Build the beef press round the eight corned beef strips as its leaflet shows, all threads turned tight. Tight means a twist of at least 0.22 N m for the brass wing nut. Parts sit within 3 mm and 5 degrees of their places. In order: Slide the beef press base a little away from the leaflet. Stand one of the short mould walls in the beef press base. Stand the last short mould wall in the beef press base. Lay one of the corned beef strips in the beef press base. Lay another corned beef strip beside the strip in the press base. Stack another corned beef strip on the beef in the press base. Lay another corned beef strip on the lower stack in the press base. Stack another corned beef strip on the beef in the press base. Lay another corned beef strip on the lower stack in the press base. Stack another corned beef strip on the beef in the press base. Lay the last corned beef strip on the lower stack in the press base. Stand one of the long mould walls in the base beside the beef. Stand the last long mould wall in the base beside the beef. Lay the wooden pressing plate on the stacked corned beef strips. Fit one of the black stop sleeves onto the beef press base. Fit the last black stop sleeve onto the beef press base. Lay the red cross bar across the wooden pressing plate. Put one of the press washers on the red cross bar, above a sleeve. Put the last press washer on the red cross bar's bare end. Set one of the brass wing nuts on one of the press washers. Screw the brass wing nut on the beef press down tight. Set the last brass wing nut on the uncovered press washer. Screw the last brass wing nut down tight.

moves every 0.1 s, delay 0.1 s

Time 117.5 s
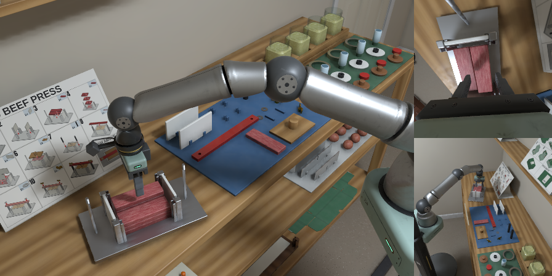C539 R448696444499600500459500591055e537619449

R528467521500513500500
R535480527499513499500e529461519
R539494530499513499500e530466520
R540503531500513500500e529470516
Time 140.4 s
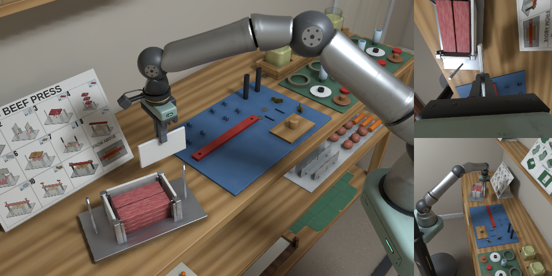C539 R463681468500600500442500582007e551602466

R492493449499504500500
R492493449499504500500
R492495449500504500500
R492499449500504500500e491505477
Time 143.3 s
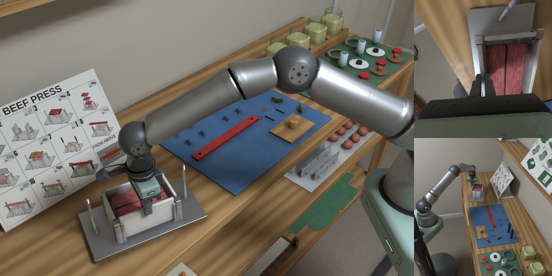C539 R457703426500600500453500588007e540612444

hold
R500500500
hold
R500501500500500500510
R500501500500500500509
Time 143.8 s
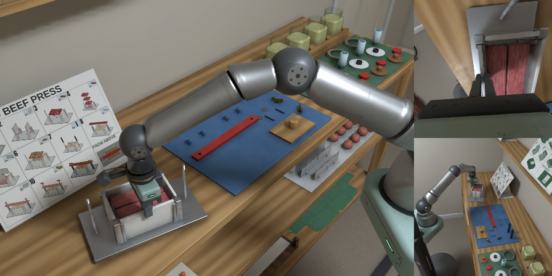C539 R457704426500600500453500588007e540613444

R500500500
hold
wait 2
R500492500
R500482501500500500540
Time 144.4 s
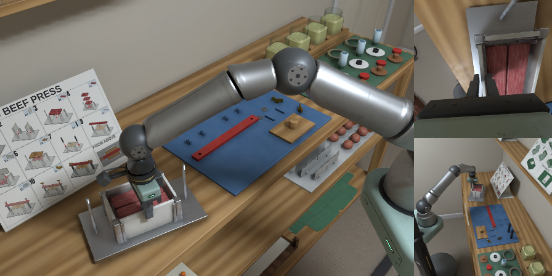C539 R457705426500600500453500588016e540613444

R503469503500501500500
R508461507
R517461516500502500500
R526468525
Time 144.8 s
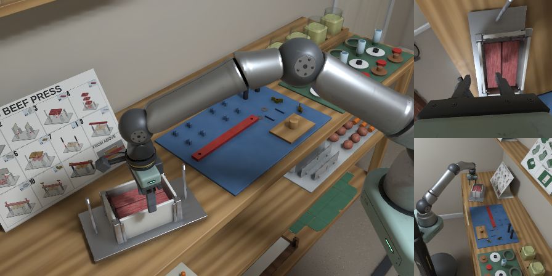C539 R459692428500600500453500588056e543606445

R532478532500502500500
R536489536500502499500
R538498537499502499500e529475522
R538503537499502500500e529478521
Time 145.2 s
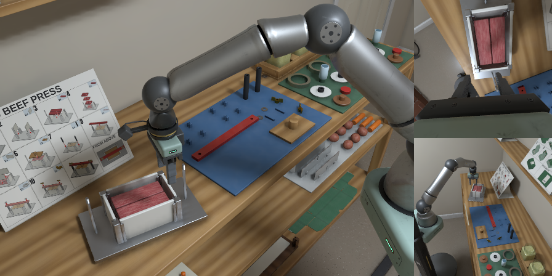C539 R472682441500600500456499590056e556592452

R538505537500502500500e528481516
R538505536e526484513
R538506537500502499500e526485513
R538506537
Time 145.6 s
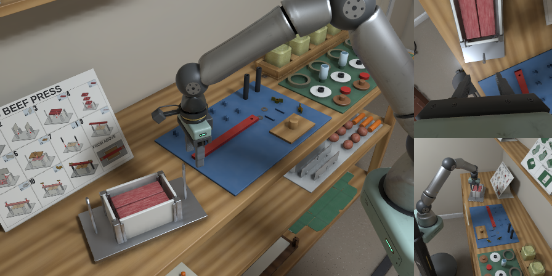C539 R488684458499600500458500591056e569583460

R537506537500502500500
R537506537500502500500
R538506537500502499500
R538506536500502499500
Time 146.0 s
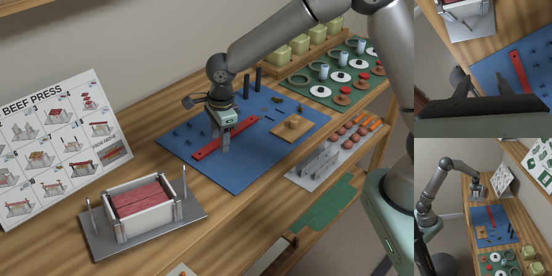C539 R505687474499600500461500592056e580577465

R538506536500502500500
R538506537501502500500
R538507537
R538507537500502500500
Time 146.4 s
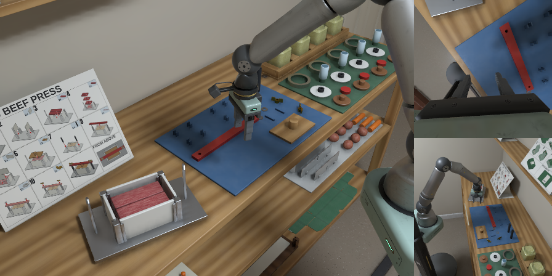C539 R522689491500600500464500593056e589574469

R538506537
R537506537500502500500
R537506537500502499500
R538506537500502499500
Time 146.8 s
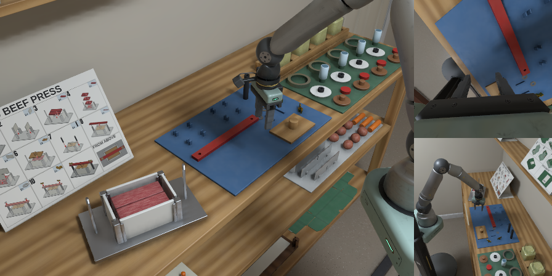C539 R538692507499600500467500594056e596573474

R538507536500502500500e517503515
R538508536500502500500e517504517
R537512536501502500500e514506519
R534516534501502500500e511509520
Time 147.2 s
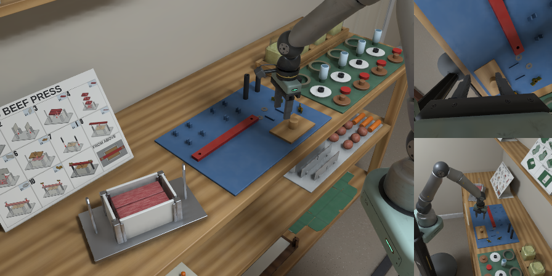C539 R555695524500600499469501595056e603574480

R525520524
R514520514500501500500
R505512505
R502504502
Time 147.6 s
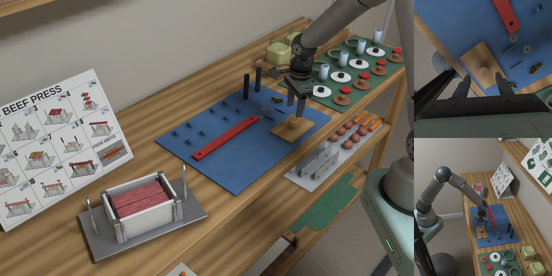C539 R565704535499600500471500596056e606578489

hold
hold
R499507499
R499516499500501499500
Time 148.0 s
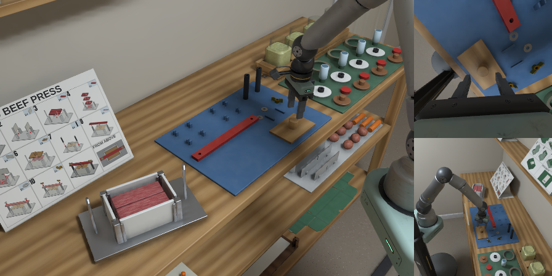C539 R566705535500600500472500596056e606579489

R500524500
R500527500
R501522500
R500513499
